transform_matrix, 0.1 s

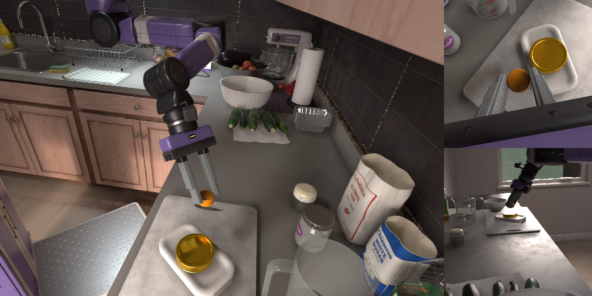R 255 -692 128, 3 -57 -82, -100 -5 0, 36. Camera 11 -1025 509, 55 65 -53, 79 -61 7
matrix: 0.041 -0.999 0.026 0.255 -0.818 -0.049 -0.574 -0.692 0.574 0.002 -0.819 0.128; gripper: 0.036

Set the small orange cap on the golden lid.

matrix: 0.041 -0.999 0.026 0.217 -0.813 -0.048 -0.580 -0.728 0.581 0.002 -0.814 0.119; gripper: 0.026
